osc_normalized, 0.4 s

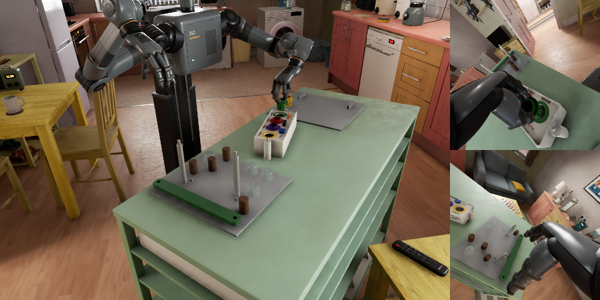R 374 -478 1227, 0 0 -100, 100 0 0, 96, tips 17 -13 122, 29 106 123, 6 107 125, -18 107 121. L 495 64 1012, -1 -1 -100, 16 99 -1, 29, tips 17 -23 123, 25 -68 125, 6 -69 124, -13 -42 57. Base. Camera 1159 -1084 1512, -57 66 -49, 77 63 -5

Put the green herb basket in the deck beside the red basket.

[0.000, 0.000, 0.000, 0.000, 0.000, 0.000, -1.00, 0.000, 0.000, 0.000, 0.000, 0.000, 0.000, 0.000, 0.000, 0.000, 0.000, 0.000, 0.000, 0.000, -0.030, -0.097, 0.008, 0.007, -0.017, 0.70, 0.000, 0.000, 0.000, 0.000, 0.000, 0.000, 0.000, 0.000, 0.000, 0.000, 0.000, 0.000, 0.000, 0.000, 0.000]
